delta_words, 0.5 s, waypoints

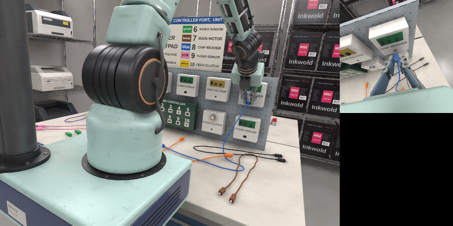R 324 137 853, 36 68 64, 87 0 -49, 15. Base. Camera 369, 2 24 97, 100 -7 0

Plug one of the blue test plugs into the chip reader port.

R right 9 up 1 away 15 tipaway 0 close 15 B500500500
